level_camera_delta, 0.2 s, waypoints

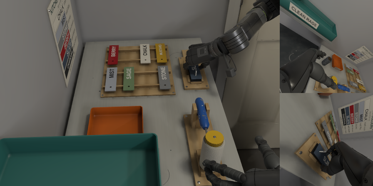R 185 696 942, -1 84 55, -100 1 -2, 21, tips 15 22 124, 15 71 125, 6 45 63, -10 42 56, -22 42 51. L 171 488 372, -30 33 89, 91 -19 38, 96, tips 15 12 123, 21 -106 124, 4 -106 125, -13 -107 122, -28 -104 102. Base. Camera 721, -2 66 75, 100 3 0

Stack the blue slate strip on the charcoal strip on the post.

R499503500500500501485t502518496i502483496m500501500r500500500l500500500 L500500500500500500500 B500500500
